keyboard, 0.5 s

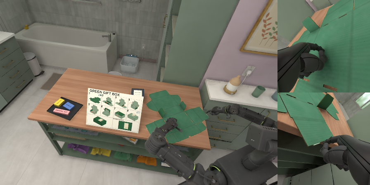R 750 1064 848, -2 100 8, -79 -6 62, 0, tips 27 65 80, 24 92 102, 5 34 54, -8 31 50, -19 32 46. L 364 1070 718, 4 100 8, -44 9 -89, 0, tips 27 -65 79, 24 -92 102, 5 -34 54, -8 -32 49, -18 -31 46. Base. Camera 1074, 5 70 71, 100 -8 0

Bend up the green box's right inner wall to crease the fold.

R> a1 f6 L> d1 f10 w3 index -1 -1 0
